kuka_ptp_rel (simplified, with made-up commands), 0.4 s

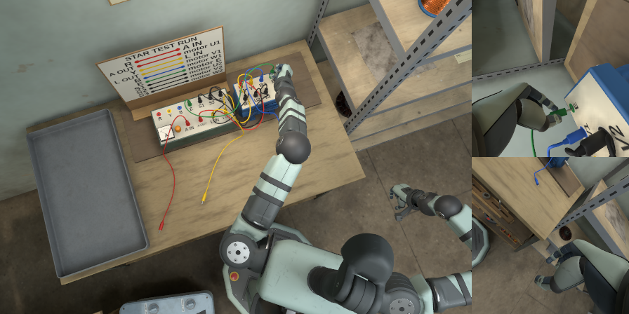R joints 118 65 54 127 58 6 -62, 383 -258 971, -28 -16 -94, 81 49 -33, 17, tips 13 18 104, 13 60 105, 5 36 63, -8 34 56. L joints 112 -12 -15 73 10 10 -29, 708 281 1006, 30 66 -68, -91 41 -1, 1, tips 9 -28 104, 14 -46 105, 6 -38 53, -9 -36 47. Torso joints 813. Base. Camera 66 218 2268, 23 8 -97, 31 -95 0

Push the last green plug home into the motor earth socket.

R: PTP_REL {A1 0.02, A2 0.10, A3 -0.02, A4 0.02, A5 0.00, A6 0.00, A7 -0.08}
R: GRIP(17.5)
L: PTP_REL {A1 0.42, A2 -0.11, A3 0.02, A4 -0.10, A5 -0.06, A6 -0.51, A7 -0.08}
L: GRIP(0.0)
